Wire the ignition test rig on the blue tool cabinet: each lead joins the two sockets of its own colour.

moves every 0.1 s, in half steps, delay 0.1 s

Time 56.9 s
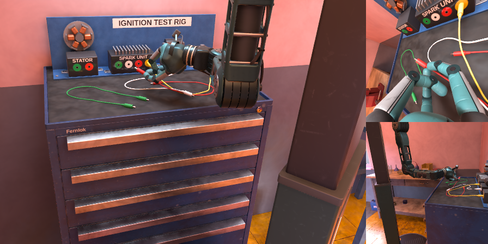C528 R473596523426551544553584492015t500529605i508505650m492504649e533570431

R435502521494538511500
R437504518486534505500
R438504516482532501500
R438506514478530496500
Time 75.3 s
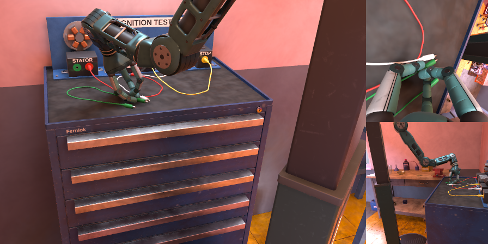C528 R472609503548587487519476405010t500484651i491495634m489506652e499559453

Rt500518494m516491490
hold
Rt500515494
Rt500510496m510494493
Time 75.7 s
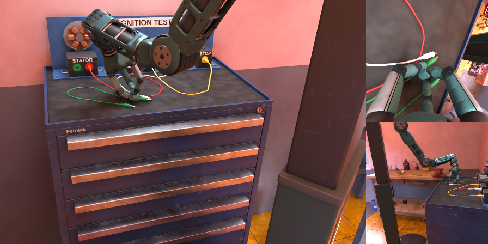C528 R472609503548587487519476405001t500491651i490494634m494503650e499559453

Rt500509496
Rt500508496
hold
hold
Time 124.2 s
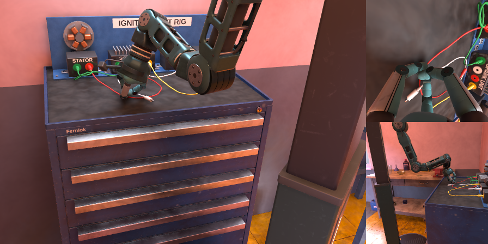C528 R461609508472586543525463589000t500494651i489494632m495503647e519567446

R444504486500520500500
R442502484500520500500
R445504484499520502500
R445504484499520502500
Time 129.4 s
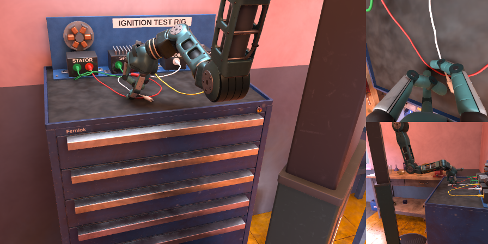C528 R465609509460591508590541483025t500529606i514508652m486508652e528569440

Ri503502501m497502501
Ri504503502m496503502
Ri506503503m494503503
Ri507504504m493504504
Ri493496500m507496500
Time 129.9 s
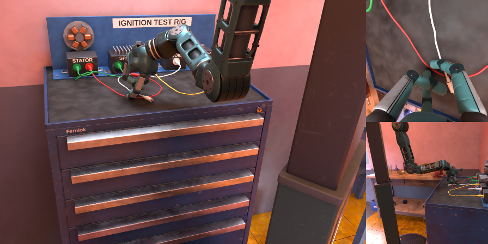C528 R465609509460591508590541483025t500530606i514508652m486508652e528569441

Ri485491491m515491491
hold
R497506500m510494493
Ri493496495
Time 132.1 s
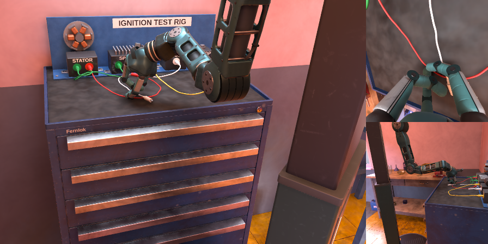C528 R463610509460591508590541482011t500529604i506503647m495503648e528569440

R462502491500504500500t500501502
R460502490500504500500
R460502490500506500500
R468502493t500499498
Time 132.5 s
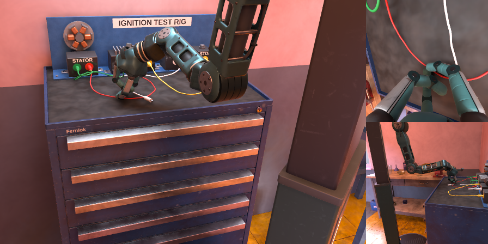C528 R455610507461591510589540479012t500530606i506503647m495503648e526569440

R476502495500502500500
R487502498
hold
hold
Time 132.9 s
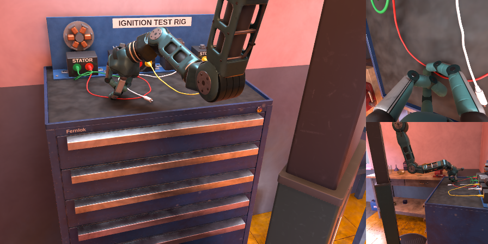C528 R452610506461591510589540478011t500529604i506503647m495503648e525569440

R490502497499502502500t500500501
R476502495499504502500t500501501
R462502491500506500500t500501502
R451502489500506500500
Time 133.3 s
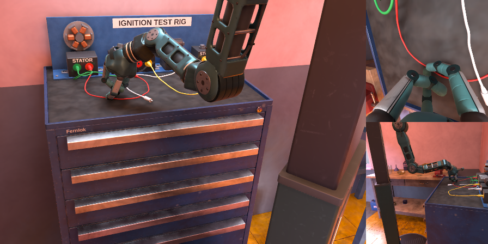C528 R447610505461591511588541475012t500529605i506503647m495503648e524569441

R448502489500506500500
R448502489500506500500t500499498
R448502489500508500500
R448502489500508500500
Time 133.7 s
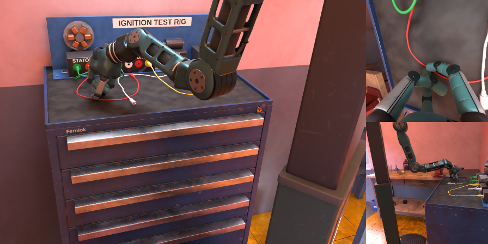C528 R436610503462591513587540471011t500529605i506503647m495503648e519568442

R447502488500506500500
R447502488500506500500
R448502489500506500500t500501501
R450502488500506500500
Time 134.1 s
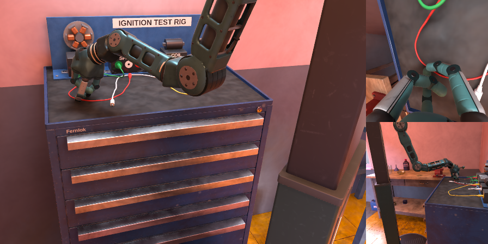C528 R425610500463592515585540467011t500529604i506503647m495503648e513566444

R450502488502508501500t500501502
R448502489502508501500
R459502492
R470502493499504502500t500499498
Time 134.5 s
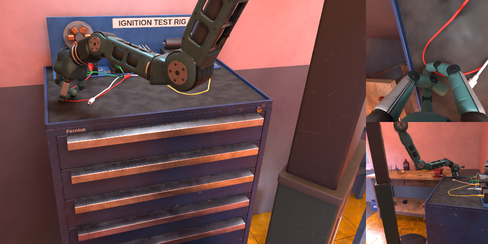C528 R415610498463591517583541463012t500530606i506503647m495503648e506564445

R485502496
R496502499500500500500
hold
R500502500
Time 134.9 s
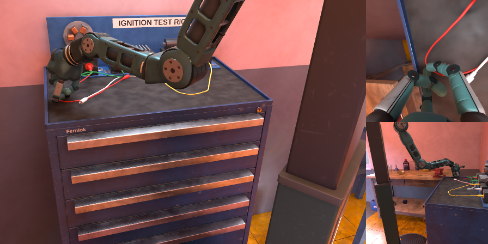C528 R413610498463591517583541462011t500529604i506503647m495503648e505563445

R500498500500498500500t500500501
R503476502498488499500
R510450507498476496500t500501502
R522434514498454493500
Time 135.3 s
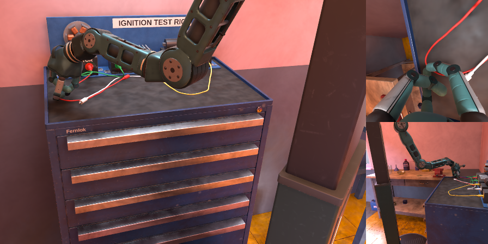C528 R414605498463592513587539469011t500529605i506503647m494503648e505563447

R535436516496432495500
R547458517497420498500t500500498
R554488518497418500500
R559512514496418502500t500499498
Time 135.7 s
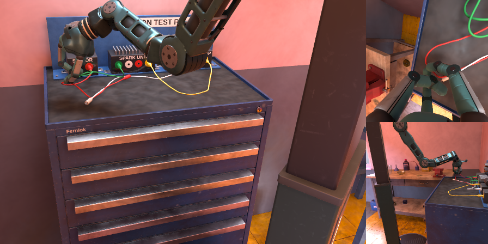C528 R424597500464593491591537519012t500530605i506503647m494503648e504558460

R559522511496420505500
R550522507497434508500
R538518503497454508500t500500501
R522512501498476503500
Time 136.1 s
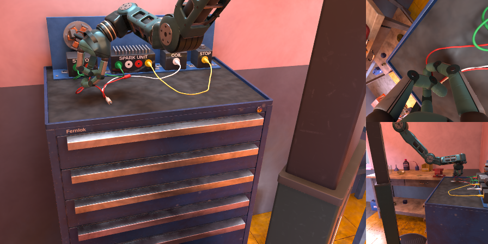C528 R435601502468591473569542558011t500529604i506503648m495503648e502550473

R507504500500492500500t500501502
hold
hold
Rt500499499i510506506m491505506
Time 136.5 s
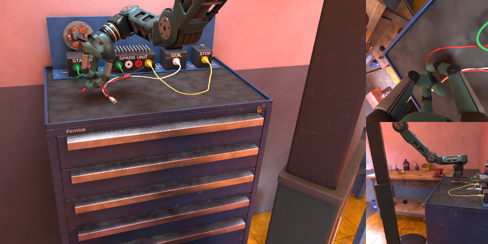C528 R436602501469591472567542561012t500530606i506503648m494503648e502549474

Rt500499498i510506505m490506505
hold
Ri504502501m495503501
hold
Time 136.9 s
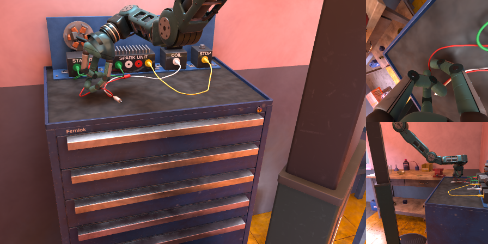C528 R436602502469591472567542561026t500529604i515509652m485509653e502549474

Rt500500501
hold
Rt500501502
hold
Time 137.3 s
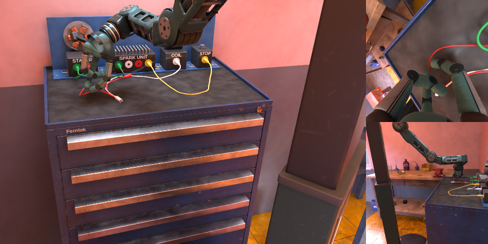C528 R436602502469591472567542561027t500529605i515509652m484509653e502549474

hold
hold
R495496504508488506500t500466540m501500500
R487492510519476511500t500456545
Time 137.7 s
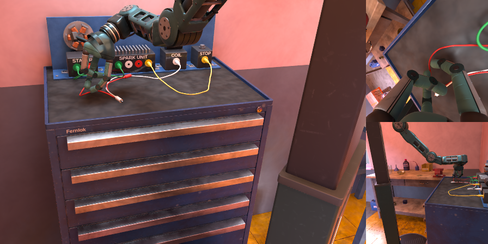C528 R435601502468591473564542564024t500526616i515509652m484509653e501548474

R478486516529462519500t500459536
R475482521535450523500t500477513
R475484521538446526500t500491504
R476486519540446527500
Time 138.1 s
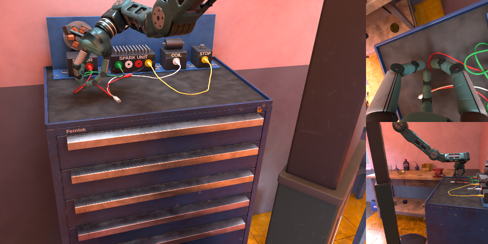C528 R430598506460590484532530590018t500484652i515509652m485509653e496542479

R480490517540446527500t500499500
R483494517540444527500
R486498515537444527500
R490500510535442526500
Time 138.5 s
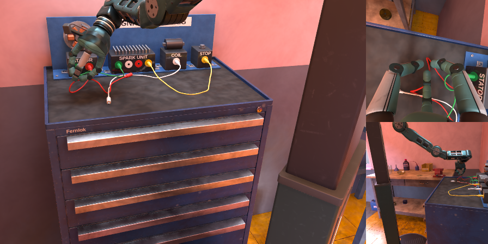C528 R426597510447584490487504599018t500483652i515509652m485509653e493536481

R495502506535442523500
R502502504533440522500
R510504500532436521500
R514502498530436517500
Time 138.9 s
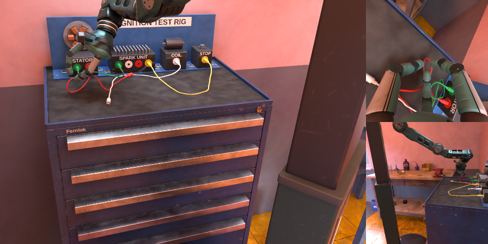C528 R426597511439577484447475581018t500483652i515509652m485509653e491532483

R518502493526434515500
R522500491523432512500
R527500490520430507500
R533500489519430504500
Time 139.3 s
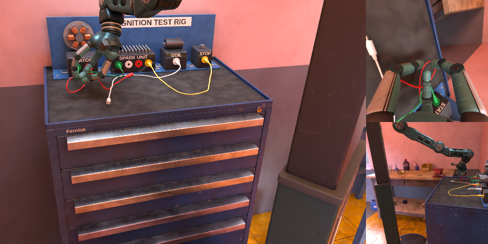C528 R431597509444576467418457539018t500483652i515509652m485509653e488528485

R536498489519430501500
R537500487516430499500
R536500489514428495500
R536502489513428492500
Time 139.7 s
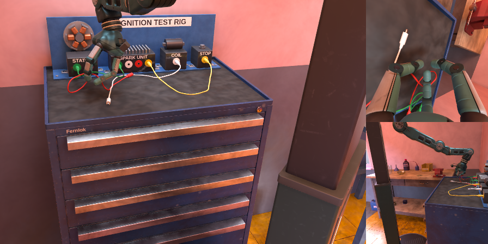C528 R440597506467581452411456487018t500483652i515509652m485509653e485527483

R536506489513430492500
R534508488512430491500
R533508489511428488500
R533510489511428486500
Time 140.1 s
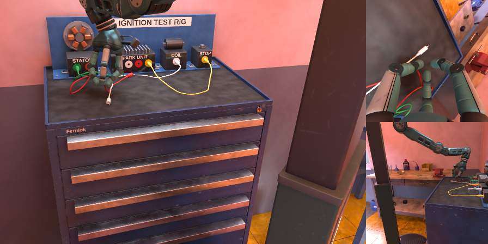C528 R448599504500587450429465439018t500483652i515509652m485509653e483533476

R533512489507430483500
R532512491506432485500
R526512492505444486500
R519510494504460488500
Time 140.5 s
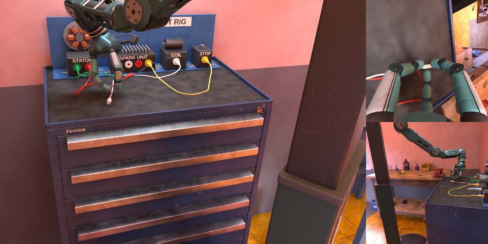C528 R456602502532587463463475410018t500483652i515509652m485509653e483541467

R510504497502480494500
hold
hold
hold
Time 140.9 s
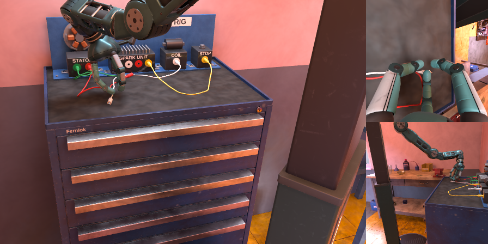C528 R457602502537587467471477407018t500483652i515509652m485509653e483542465

Rt500499500i485491492
Ri484491491
Ri484491490
Ri486492489
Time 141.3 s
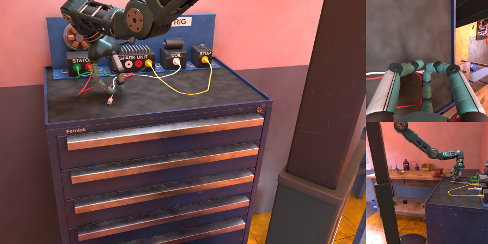C528 R457602502537587467471477407008t500482652i501501644m485509653e483542465

Ri489494490
Ri493496492
hold
hold
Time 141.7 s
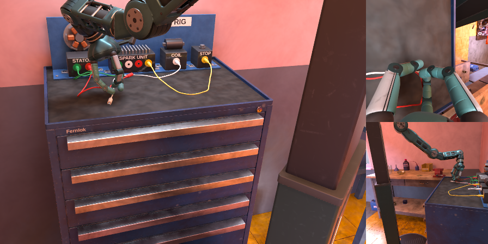C528 R457602502537587467471477407014t500482652i491495634m485509653e483542465

hold
R496500495503510502500
R493500490506522505500
R490502487508532506500
R487504483510536507500
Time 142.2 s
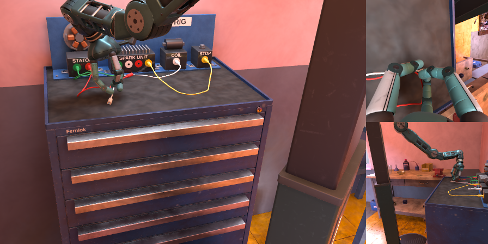C528 R456602501531589466461479410014t500482652i491495634m485509653e484543465

R487508483510536507500
R491510486508532506500
R493514492506520505500
R496518495503510502500
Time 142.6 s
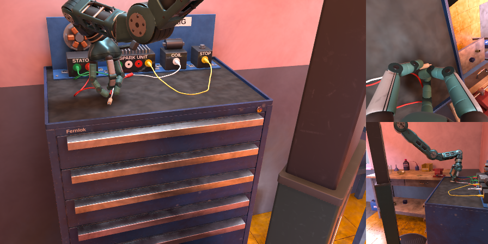C528 R453604498518592466441482421014t500482652i491495634m485509653e485545463

R500520497
R500518500
R499514502
R500510500
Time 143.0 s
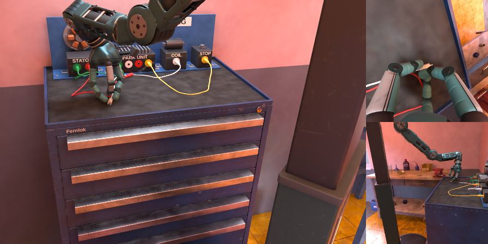C528 R453608497517593466439483423014t500482652i491495634m485509653e485545463

Rt500500501m499501500
Rm498501501
Rt500500501m497502501
Rm496502501
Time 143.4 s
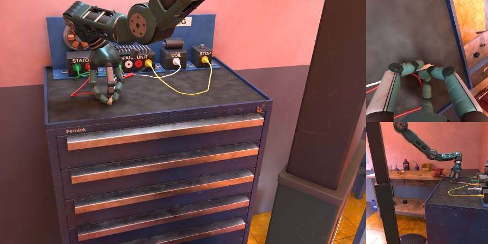C528 R453608497516593467439483423013t500483652i491495634m485508652e485545463

Rt500509500m507496500
Rt500519493m516491490
hold
Rt500513494m513492491
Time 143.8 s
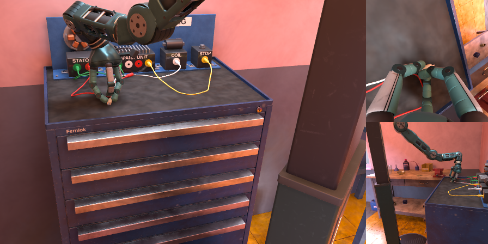C528 R453609497516593467439483423007t500489652i491495634m487507652e485545463

Rt500511495
Rt500510496m513493493
Rm513494493
hold
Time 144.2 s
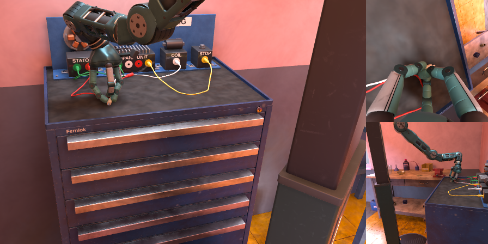C528 R453609497516593467439483423007t500490652i491495634m487507651e485545463

hold
hold
R500496500
R501486498
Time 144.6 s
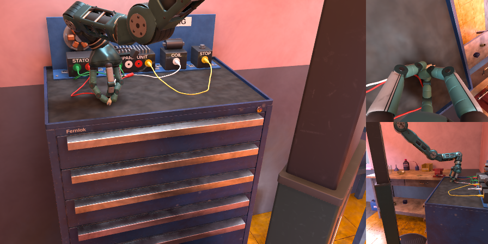C528 R453608497516593466439483423007t500490653i491495634m487507651e485545463

R505482496500494500500
R514482495500486500500
R524486491500476500500
R534490485498470499500
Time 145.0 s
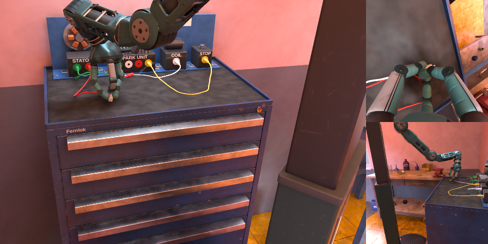C528 R456605496520593468447483417007t500490653i491495634m487507651e488549460

R537496483498464499500
R539504484500462500500
R535512486501466498500
R528516489501472498500
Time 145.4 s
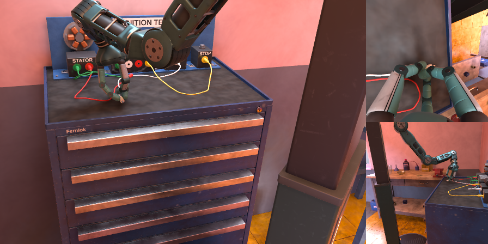C528 R464605493528593475471483406007t500490653i491495634m487507651e496557453

R519516491500482500500
R511514496500490500500
R504510498
R501506498
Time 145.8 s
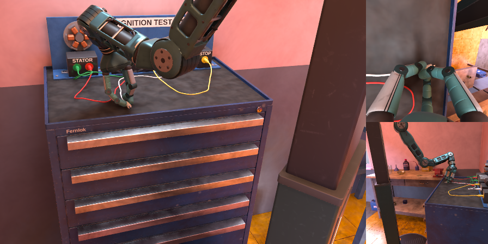C528 R467608492530593478480483403007t500490653i491495634m487507651e500560450

hold
R500502500
hold
hold
Rt500488499m494503500
